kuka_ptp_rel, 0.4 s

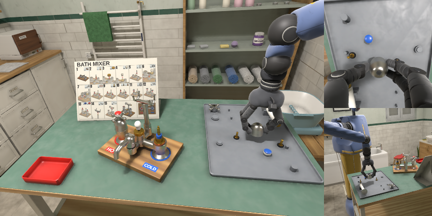R joints 114 60 -130 120 -67 0 95, 617 -404 69, 1 0 -100, 63 78 1, 39, tips 0 -31 176, 15 30 178, -15 30 178. Torso joints 705. Base. Camera 228 146 552, 78 -31 -54, -40 -91 -6

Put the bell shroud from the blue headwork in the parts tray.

PTP_REL {A1 -5.29, A2 1.61, A3 3.87, A4 -1.12, A5 -0.93, A6 -2.47, A7 -1.62}
GRIP(24.7)
